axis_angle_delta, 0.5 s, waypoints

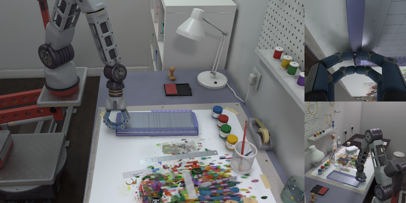R 599 -319 16, -2 -36 -93, 100 -4 0, 4, tips 18 -10 131, 18 10 130, -18 6 130, -18 -6 130. Base. Camera 677 -1245 853, 7 80 -60, 100 -7 2

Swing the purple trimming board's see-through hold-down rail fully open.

position: 0.1 -0.3 1.8; rotation: -0.92 0.30 0.27 0.1; gripper: 0.0; thumb: 0.0 0.4 -0.1; index: 0.0 -0.4 0.0; middle: 0.0 -0.2 -0.1; ring: 0.0 0.3 -0.1
base: 0.0 0.0 0.0
